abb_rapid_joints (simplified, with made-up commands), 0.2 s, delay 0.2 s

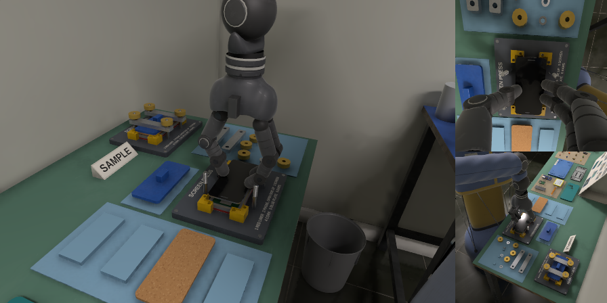R joints 112 10 -105 128 -69 10 -12, 491 95 862, 0 0 -100, -77 -64 0, 36, tips 0 -30 177, 15 29 178, -15 29 178. Torso joints 563. Camera 114 341 1157, 75 -44 -50, -49 -87 4
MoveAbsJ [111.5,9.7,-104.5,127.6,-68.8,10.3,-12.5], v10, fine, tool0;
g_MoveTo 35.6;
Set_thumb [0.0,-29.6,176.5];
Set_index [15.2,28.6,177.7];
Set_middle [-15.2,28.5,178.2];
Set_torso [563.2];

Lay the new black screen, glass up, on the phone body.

MoveAbsJ [111.2,9.5,-104.7,127.5,-68.7,9.9,-12.6], v10, fine, tool0;
g_MoveTo 20.9;
Set_thumb [0.0,-19.7,173.6];
Set_index [15.2,22.5,175.8];
Set_middle [-15.2,21.4,176.2];
